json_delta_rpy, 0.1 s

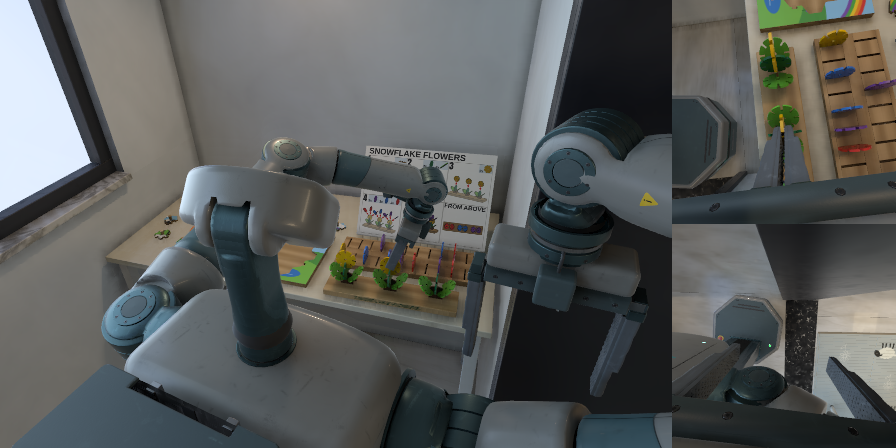R 185 -278 421, 0 0 -100, 0 -100 0, 128. L 665 67 118, -5 33 -94, 99 15 0, 3. Base. Camera -216 -247 845, 74 40 -54, 44 -89 -5

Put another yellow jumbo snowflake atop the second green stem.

{"left": {"position": {"x": 0.1, "y": -0.1, "z": 0.9}, "grip": 0.00}}
